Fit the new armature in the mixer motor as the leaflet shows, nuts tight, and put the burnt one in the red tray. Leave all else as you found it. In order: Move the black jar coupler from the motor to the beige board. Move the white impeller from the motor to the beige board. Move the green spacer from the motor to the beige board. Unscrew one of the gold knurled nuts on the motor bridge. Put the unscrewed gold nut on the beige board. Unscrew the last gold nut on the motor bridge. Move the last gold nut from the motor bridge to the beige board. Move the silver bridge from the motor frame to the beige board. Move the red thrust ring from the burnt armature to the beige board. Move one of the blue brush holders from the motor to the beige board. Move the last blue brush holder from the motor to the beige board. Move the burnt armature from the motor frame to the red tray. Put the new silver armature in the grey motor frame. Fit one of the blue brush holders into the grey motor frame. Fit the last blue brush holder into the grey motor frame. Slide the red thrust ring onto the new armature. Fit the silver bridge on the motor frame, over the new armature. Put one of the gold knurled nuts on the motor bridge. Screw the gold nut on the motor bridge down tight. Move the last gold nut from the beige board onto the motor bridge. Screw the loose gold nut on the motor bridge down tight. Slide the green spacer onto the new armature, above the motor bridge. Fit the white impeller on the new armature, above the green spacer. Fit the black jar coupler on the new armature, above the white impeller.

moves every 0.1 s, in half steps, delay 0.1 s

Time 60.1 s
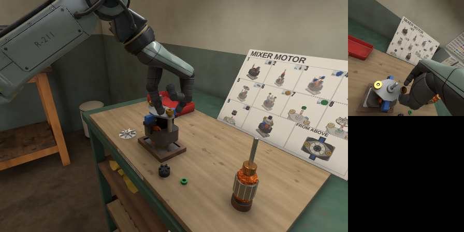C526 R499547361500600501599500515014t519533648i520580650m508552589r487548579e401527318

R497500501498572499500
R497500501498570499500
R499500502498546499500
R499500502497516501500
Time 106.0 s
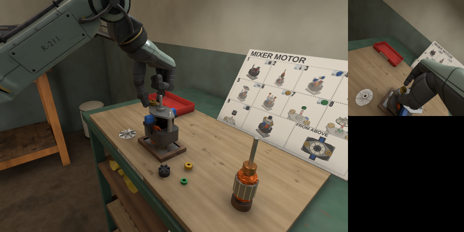C526 R487547377499600500578500563015t520532649i520580650m508553585r486549575e398528318

R498500499498572499500m500500503
R500500500498572499500
R500500500498572499500
R499500502498552499500m500500501
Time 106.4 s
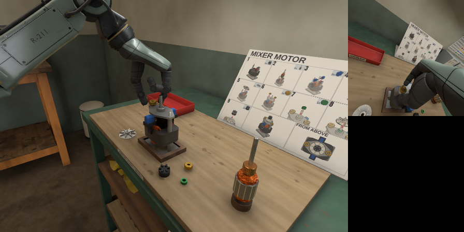C526 R487547377500600501599500512014t520533649i520580650m508552588r487548579e396527322

R499500502498522499500
hold
hold
R498502499t499502500i500496500
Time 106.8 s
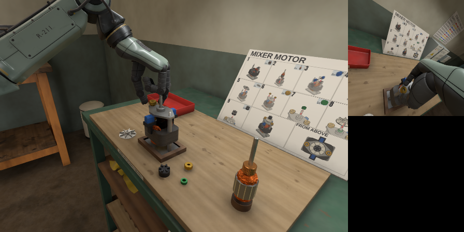C526 R487547377500600500600500495014t520533649i520580650m508552589r487548579e396527324

R500504500t500505500i501494500
Ri501493500
R500500500t500505500i501493500
Rt499500500i500498500
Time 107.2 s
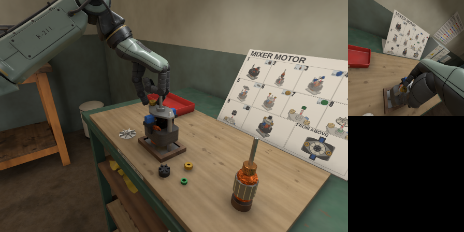C526 R487547377500600500600500495008t520537649i521574651m508552589r487548579e396527324

R500500500500496500500t500505498i501493497m500500499
R500500500500470500500t501511496i502487495m500500496r500500497
R500500500500442500500t502515495i503484494r500500496
R501500498500432500500i502485495m500500496
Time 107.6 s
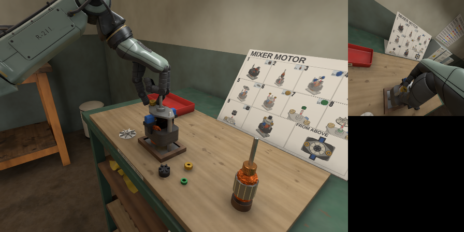C526 R487548377500600500599500512005t520538648i521572650m508552587r487548578e396528321

R500498500502430501500m500500496r500500497
R500498500502430501500t500513496m500500496r500500497
R500498500502428501500m500500496r500500497
R500498500502426501500m500500496r500501497
